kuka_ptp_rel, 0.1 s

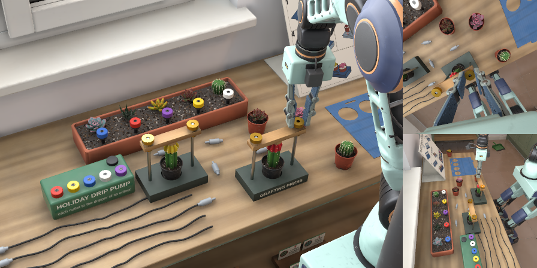R joints -49 16 -62 121 19 52 172, 409 -40 178, 1 1 -100, -28 -96 -1, 25. Torso joints 291. Base. Camera -477 704 1183, 64 -36 -68, -47 -88 2

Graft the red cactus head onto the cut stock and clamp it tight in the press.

PTP_REL {A1 0.16, A2 0.01, A3 0.02, A4 0.01, A5 0.19, A6 -0.10, A7 -0.09}
GRIP(40.4)
